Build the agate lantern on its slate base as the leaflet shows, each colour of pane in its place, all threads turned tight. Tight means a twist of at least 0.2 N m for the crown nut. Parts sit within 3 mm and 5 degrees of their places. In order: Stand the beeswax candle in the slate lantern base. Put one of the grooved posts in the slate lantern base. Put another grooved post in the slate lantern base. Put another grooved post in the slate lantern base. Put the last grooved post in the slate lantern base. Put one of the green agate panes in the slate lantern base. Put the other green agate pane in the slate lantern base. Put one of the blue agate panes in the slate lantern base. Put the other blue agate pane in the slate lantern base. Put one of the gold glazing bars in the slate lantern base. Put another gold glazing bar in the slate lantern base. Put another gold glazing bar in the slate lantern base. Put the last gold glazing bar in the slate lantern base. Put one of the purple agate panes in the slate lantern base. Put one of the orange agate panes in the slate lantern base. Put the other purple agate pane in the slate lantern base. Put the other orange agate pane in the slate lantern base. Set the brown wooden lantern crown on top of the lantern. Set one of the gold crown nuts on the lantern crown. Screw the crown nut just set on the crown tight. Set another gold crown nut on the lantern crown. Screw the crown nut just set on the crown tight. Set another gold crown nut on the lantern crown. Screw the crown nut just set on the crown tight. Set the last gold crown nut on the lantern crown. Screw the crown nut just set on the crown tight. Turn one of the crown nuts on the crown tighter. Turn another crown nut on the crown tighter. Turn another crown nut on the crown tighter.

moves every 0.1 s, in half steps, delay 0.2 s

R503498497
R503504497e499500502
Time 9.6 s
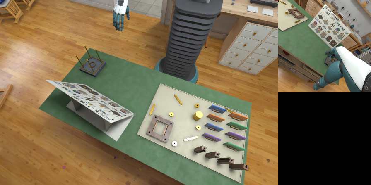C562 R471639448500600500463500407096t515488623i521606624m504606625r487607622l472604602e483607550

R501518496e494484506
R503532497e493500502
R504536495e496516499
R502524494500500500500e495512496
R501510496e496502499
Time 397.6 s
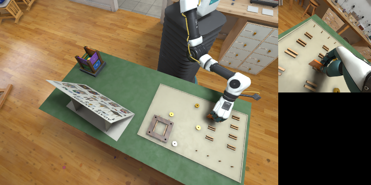C562 R603691310500600500457500410000t515540625i524556625m506556626r490540564l479539557e583662404

R499446502m500492496r500500497l501500498
R499434502r500500497l500500498
R501436502
R501448502t501514495i499493498r500501497l500501498
R501468502
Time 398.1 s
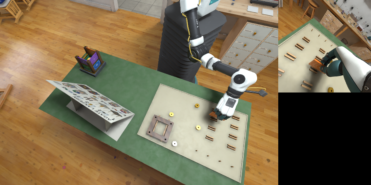C562 R603680310500600500457500410000t515540625i523556625m507555626r490540559l479539554e584660402

R499486502
Rr499501499l500501499
hold
R501494502
R501486502r500502499l500501499
R501478504
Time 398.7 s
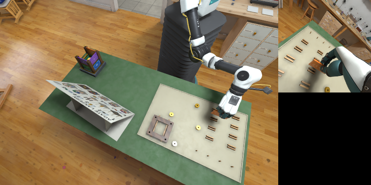C562 R603675310500600500457500410000t515540625i524555626m507555625r490541557l479541552e585658400

hold
hold
hold
hold
R501494502 B499499494
B498498483
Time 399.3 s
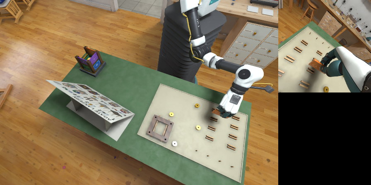C562 R603673310500600500457500410000t515540625i524555626m507555625r490543556l478542551e585657400

B497497471
B496496459
B494494449
R499496502 B493493441
B492493432
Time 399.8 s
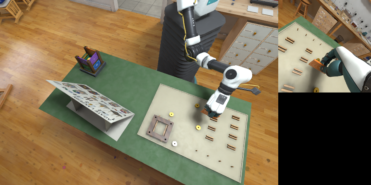C562 R584673310500600500448500414000t515540625i524555626m507555625r490543556l478542551e577657401

B492492427
B492492423
B491492423
B491492423
B492492427
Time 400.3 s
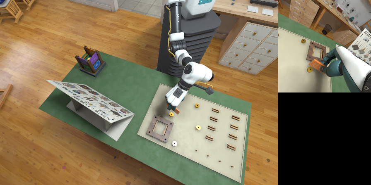C562 R534673321500600500428501431000t515540625i524555626m507555625r490543556l478542551e552657410

B492492431
R504496501499500502500 B493493436
B494494445
R504496501 B495495454
B496496466
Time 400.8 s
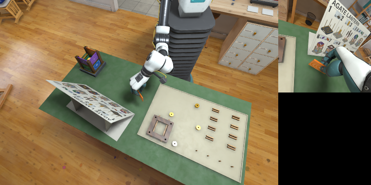C562 R489673344500600500412500452000t515540625i524555626m507555625r490543556l478542551e530657425

B497498477
B499499490
hold
hold
hold
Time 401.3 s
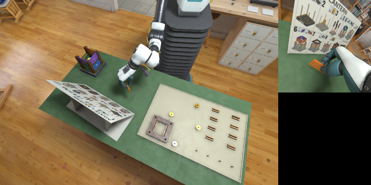C562 R475673355500600500408500460000t515540625i524555626m507555625r490543556l478542551e522657434

hold
hold
hold
hold
R478484518500508500500
R446470538499516502500
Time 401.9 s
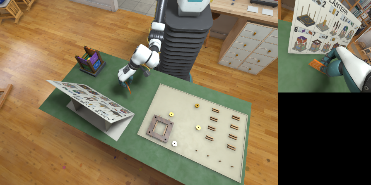C562 R475673354500600500408500460000t515540625i524555626m507555625r490543556l478542551e522657434

R417458552501522502500
R401452557502526501500
R391444561501530502500
R391444561503530503500
R393444563503530503500
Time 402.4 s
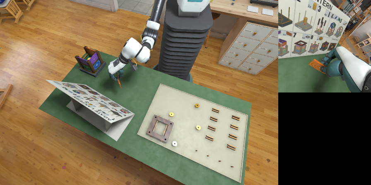C562 R459666364499600501403499475000t515540625i524555626m507555625r490543556l478542551e509655436

R395448564501530502500
R395448570501532502500
R397450577503532503500
R401454583503532503500
R405458586504530501500t501513496
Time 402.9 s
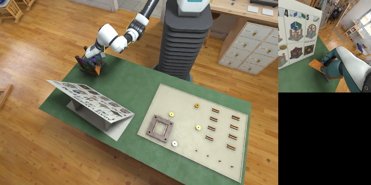C562 R429652380498600503400498503000t515540625i524555626m507555625r490543556l478542551e488644440

R410464594502530501500
R416474602501532502500
R426494605503530503500
R441514597504526501500
R465534565502516501500
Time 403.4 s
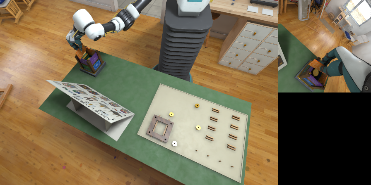C562 R403644404498600506405496531000t515540625i524555626m507555625r490543556l478542551e471633451

R490544526
R502542507501502502500
R504530501
R504516499500500500500
hold
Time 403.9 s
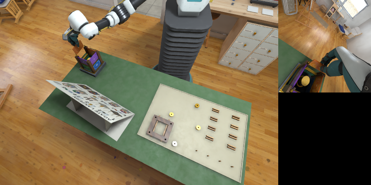C562 R394653418498600508410495543000t515540625i524555626m507555625r490543556l478542551e466633463

hold
hold
R498494514498504499500
R493494523499506498500
R496494520
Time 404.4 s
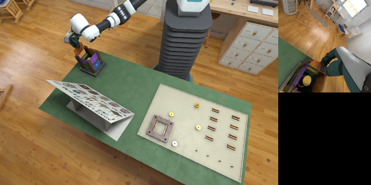C562 R394655417498600508410495543000t515540625i524555626m507555625r490543556l478542551e466634463

R501496509500502500500
hold
hold
hold
hold
hold
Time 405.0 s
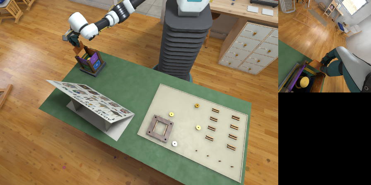C562 R393655420499600507411496546000t515540625i524555626m507555625r490543556l478542551e465633466

R502498501
R502500501
R504504501
R504502501
R502500501
R499498502496500501500
R503500505493500504500
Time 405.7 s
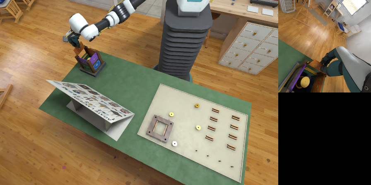C562 R393657420499600507411496546000t515540625i524555626m507555625r490543556l478542551e465634466

R506500508493500504500
R508502509493500504500
R506500506493500502500
hold
hold
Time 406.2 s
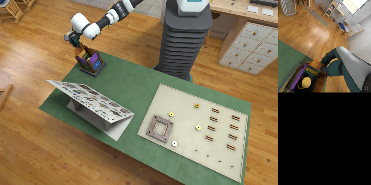C562 R393658421497600502411496546000t515540625i524555626m507555625r490543556l478542551e463633472

hold
R502516501
R501536502
R503548503
R503548503
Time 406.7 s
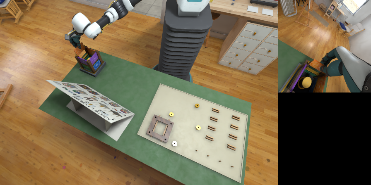C562 R393659421497600500411497546000t515540625i524555626m507555625r490543556l478542551e462632474

R503534503
R504520501
hold
hold
Ri499493497m498493497
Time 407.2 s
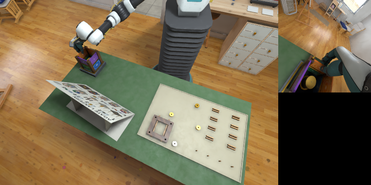C562 R393671421497600501411497546000t515540625i524555626m507555625r490543556l478542551e465637475

hold
Rt500510497i499495498m499495498
Rt500503499i499499500m500498499
Rt500499500i499501500m501501500
Rt500497500i500503500m501503500
Rt500495500i500505500m501505500
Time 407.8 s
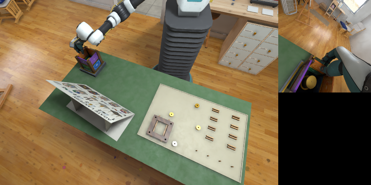C562 R393671421497600501411497546002t514539625i524556626m506556626r490543556l478542551e465637475

Rt501493499i500506500m500506499r500500503l500498504
Rt501495499i500503500m500503500r500499504l500499503
Rt501498500r500498507l501498506
R501492502i500499500
R501464502t500501500r500500503l500500503
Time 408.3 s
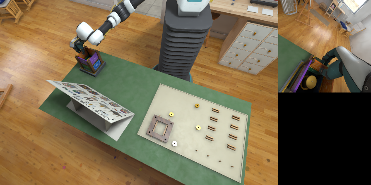C562 R393671421497600500411497546014t515532624i524561625m507562625r490542559l478540554e465637475

R501430504m499499500r500500502l500500502
R493398517r500500502l500500502
R482384530
R473378540
R469380545r500499501
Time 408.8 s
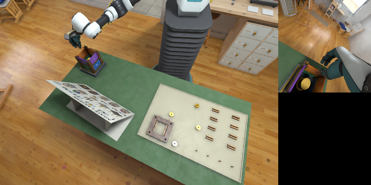C562 R392655423497600501411497546012t515533624i524561625m506561626r490541565l478539559e461631476

R469382547
R471386546
R478408537
R485432527
R493464515
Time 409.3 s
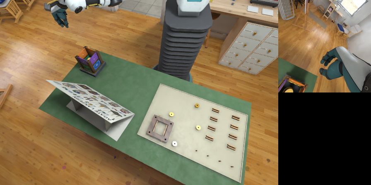C562 R383625434497600500411497546012t515533624i524561625m506560626r490540566l479539559e455614478

hold
R504498501
hold
Ri500501500
Rt500492501i501511501m501505500r500500501
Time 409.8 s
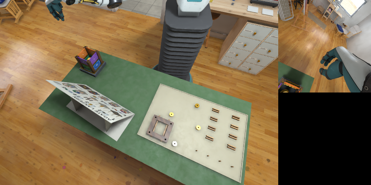C562 R381619436497600500411497546012t515533624i524560625m506560626r490540566l479539559e456613473

Rt498470502i501535499m501524501r499500512l501499507
Rt498450495i501555490m500548495r497523541l499505529
Rt500443484i498555482m498559485r495564546l494539545
Rt501458481i496534484r497583527l489579523
Rt501477484i496517488m498521489r500564502l490579497
Rt500491492m499510493r502530492l497548482
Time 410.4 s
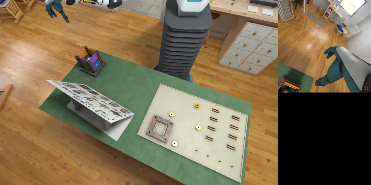C562 R381619436497600500411497546096t514487622i525612619m506605622r488559606l478544589e456613473

Rr501515492l501516486
Rl502505494
B501499506
B503498517
Rl500501499 B505497529
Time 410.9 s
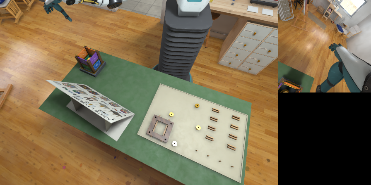C562 R381619436497600501411497546096t515464607i521629607m504630608r487629605l469623586e456613473

B507496540
B509494551
B510493559
B512493567
B513493572
